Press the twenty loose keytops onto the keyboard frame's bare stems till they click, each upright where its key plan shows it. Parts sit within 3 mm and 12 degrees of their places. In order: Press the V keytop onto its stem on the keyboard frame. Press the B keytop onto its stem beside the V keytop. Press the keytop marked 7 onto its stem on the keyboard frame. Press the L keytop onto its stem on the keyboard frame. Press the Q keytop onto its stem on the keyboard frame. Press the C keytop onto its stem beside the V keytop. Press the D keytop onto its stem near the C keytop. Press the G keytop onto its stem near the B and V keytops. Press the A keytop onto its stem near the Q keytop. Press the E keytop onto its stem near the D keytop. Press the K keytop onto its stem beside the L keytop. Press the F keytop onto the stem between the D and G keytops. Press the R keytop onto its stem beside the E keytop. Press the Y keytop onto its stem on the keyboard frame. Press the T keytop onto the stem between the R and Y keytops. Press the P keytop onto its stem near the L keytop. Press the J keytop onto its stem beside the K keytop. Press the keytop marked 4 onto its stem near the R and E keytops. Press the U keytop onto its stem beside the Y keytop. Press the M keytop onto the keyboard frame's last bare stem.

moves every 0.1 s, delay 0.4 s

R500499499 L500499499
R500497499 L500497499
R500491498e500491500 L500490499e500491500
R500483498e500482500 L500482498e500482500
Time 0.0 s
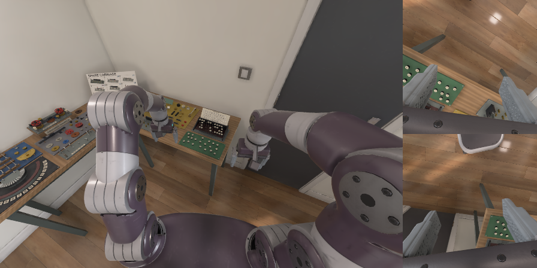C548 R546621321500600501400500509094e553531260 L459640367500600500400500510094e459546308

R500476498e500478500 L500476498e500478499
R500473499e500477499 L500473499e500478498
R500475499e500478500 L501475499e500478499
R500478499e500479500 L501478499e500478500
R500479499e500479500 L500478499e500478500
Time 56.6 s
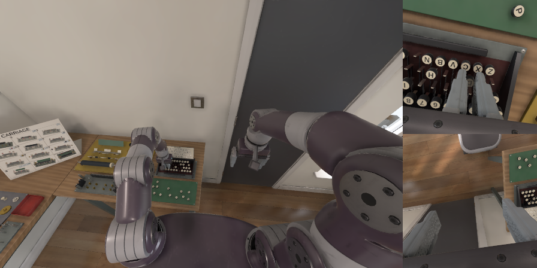C548 R546621321500600500400500509094e553530260 L445719373500600500400500509014e449602338

L500500499
hold
L500498499
L500495499
L500494499500500500481
L500496499
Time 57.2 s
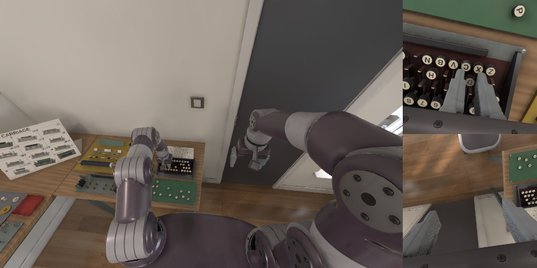C548 R546621321500600500400500509094e553530260 L445719373500600500400500509019e449602338

hold
hold
L500501499
L500505499
L501509499
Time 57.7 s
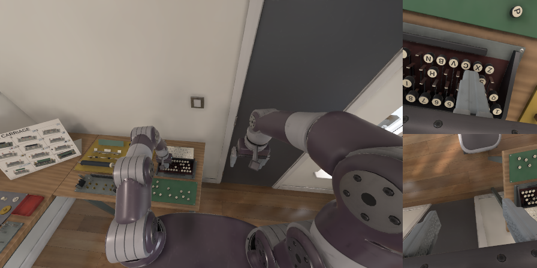C548 R546621321500600500400500509094e553530260 L445718373500600500400500509000e449601338

L501511499
L501514499
hold
hold
hold
L500500499
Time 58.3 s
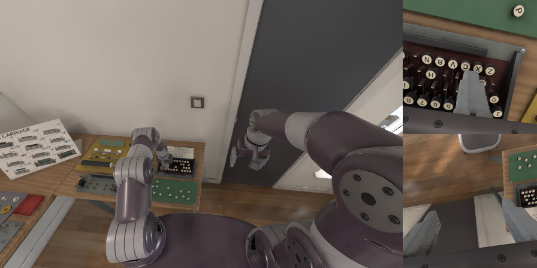C547 R546621321500600501400500509094e552530262 L445720375500600501400500509000e449604340

L501489497500502499522
L502486488500508499500
L503492474500515500500
L505499460500524500500
L507502450500531500500
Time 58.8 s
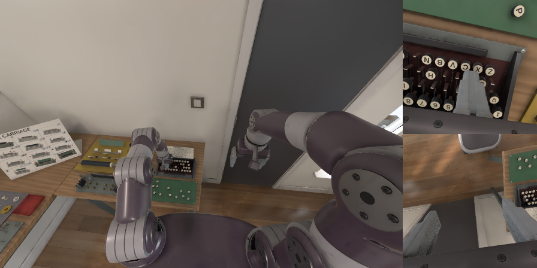C548 R546621321500600500400500509094e553530260 L445719373500600500400500510000e449601338

L507506447500533500500
L507510449500534500500
L506510458500534501500
L504508469500532500500
L503509483499526500500
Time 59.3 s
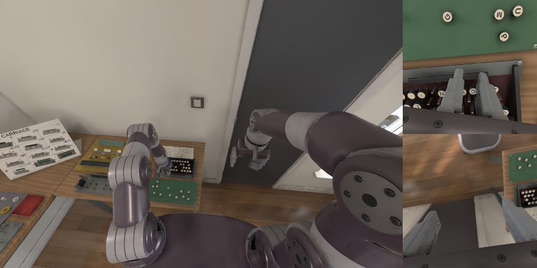C548 R546620321500600500400500509094e553530260 L447717354500600500413500549022e449593334

L501510493499518500500
L500506498500510500500
hold
hold
L500503499
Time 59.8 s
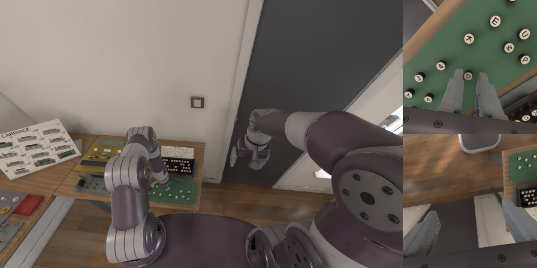C548 R546621321500600500400500509094e553530260 L450723338500600500454500589022e450597332

L500506499
L500505500
L500502500500500500488
hold
hold
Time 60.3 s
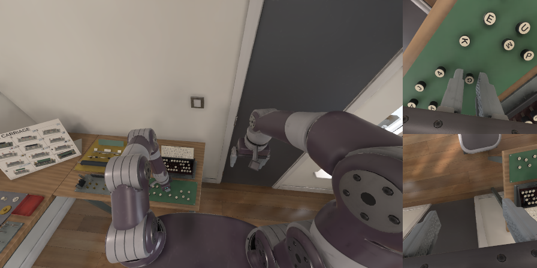C548 R546621321500600500400500509094e553530260 L449725337500600500458500591022e450599332

hold
L501498499500499500500
L501491499500494500496
Re499500500 L500483501500487500505e502485491
Re499500500 L501484510500479500500e504488489
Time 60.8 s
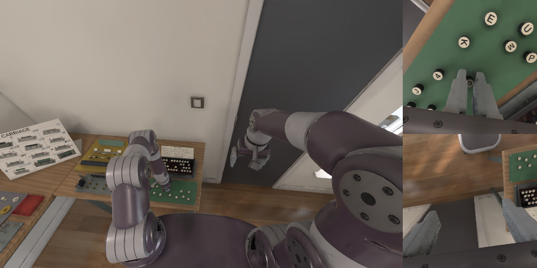C548 R546621321500600500400500509094e553530260 L449726338500600500458500591014e450600332

L504488522500473500500e505493498
L506489537500471500500e507496508
L507488547500470500500
L507490551500469500500
L507492549500470499500
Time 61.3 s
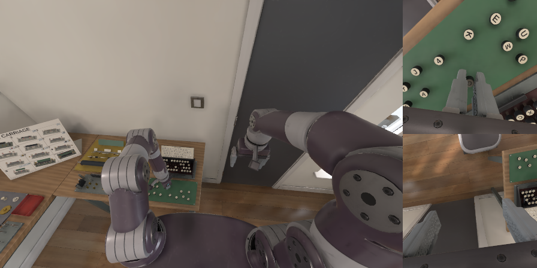C548 R546620321500600500400500509094e553530260 L450720343500600500433500574014e451595330

L506495539501473499500
L504497528501477500500
L502502515501484500500
L501506504501491500500
L500504499
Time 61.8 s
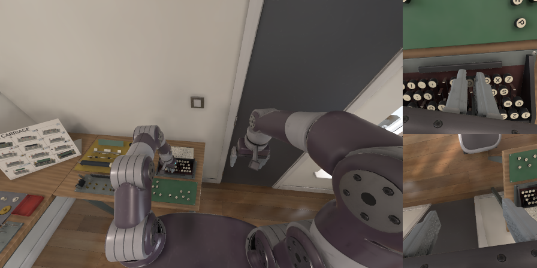C548 R546621321500600500400500509094e553530260 L454715368501600500404501527014e455597335

L500501498
hold
hold
L500501499
L500504499
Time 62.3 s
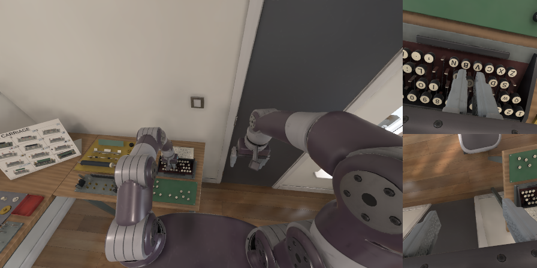C548 R546620321500600500400500509094e553530260 L454717372501600500401500511014e455601336

L500504499
L500503499
hold
hold
L500500499499500500510
L500500499499500500505
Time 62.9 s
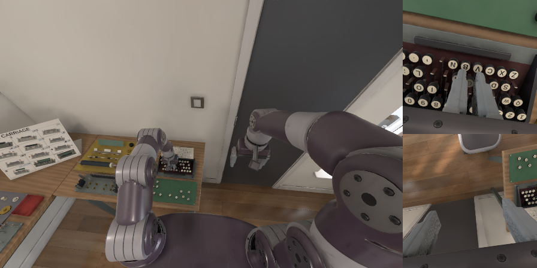C548 R546620321500600500400500509094e553530260 L454719372500600500401500511014e455602336

L501499499
L501496499
L500494499501500501481
L500495499
L500498499500500500500
